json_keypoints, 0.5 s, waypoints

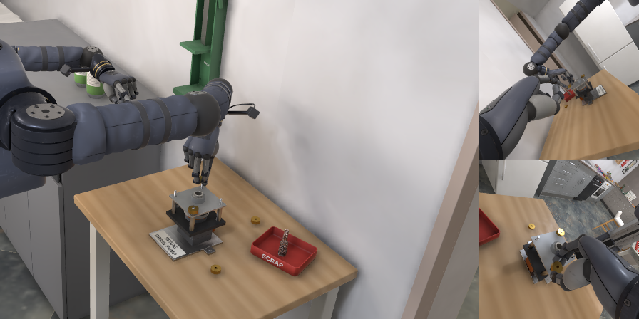R 543 -97 148, -1 -2 -100, -84 -54 2, 17, tips 15 31 124, 23 63 125, 6 64 125, -10 42 56, -22 42 51. L 501 222 200, 3 -64 -77, -3 77 -64, 0, tips 32 -78 95, 29 -109 121, 6 -40 64, -10 -38 59, -22 -37 55. Camera -302 -1082 958, 61 62 -50, 76 -64 12
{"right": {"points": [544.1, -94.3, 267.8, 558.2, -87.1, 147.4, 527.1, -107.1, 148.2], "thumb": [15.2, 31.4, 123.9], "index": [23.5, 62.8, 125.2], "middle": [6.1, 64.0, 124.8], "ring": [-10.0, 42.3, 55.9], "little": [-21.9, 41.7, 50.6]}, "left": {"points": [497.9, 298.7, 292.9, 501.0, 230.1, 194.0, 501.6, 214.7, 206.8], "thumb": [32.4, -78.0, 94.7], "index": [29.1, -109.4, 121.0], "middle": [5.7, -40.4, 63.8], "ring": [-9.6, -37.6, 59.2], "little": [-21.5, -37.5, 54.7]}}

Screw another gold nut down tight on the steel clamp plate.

{"right": {"points": [544.5, -93.9, 263.9, 552.5, -90.6, 143.6, 533.6, -102.7, 144.2], "thumb": [17.1, 50.3, 117.5], "index": [22.2, 53.2, 122.2], "middle": [5.5, 53.8, 120.9], "ring": [-10.2, 42.5, 55.7], "little": [-21.2, 40.9, 51.2]}, "left": {"points": [497.9, 298.6, 292.9, 501.1, 230.0, 194.1, 501.7, 214.6, 206.8], "thumb": [32.6, -78.7, 94.0], "index": [29.0, -109.9, 121.9], "middle": [5.7, -40.4, 63.7], "ring": [-9.6, -37.7, 59.0], "little": [-21.3, -37.5, 54.7]}}
